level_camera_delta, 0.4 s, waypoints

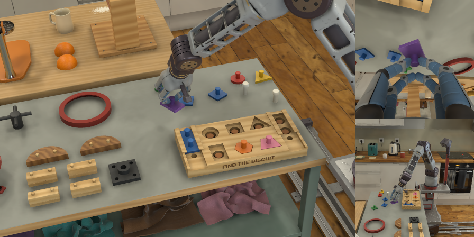R -72 1016 1398, -22 86 46, -91 -1 -42, 9, tips 18 -12 146, 18 13 146, -18 7 144, -18 -4 144. Base. Camera 1126, -3 62 78, 100 5 0

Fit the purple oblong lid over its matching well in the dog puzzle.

R601500370499547499491t500513494i500481492m500489495r500511494 B500500500
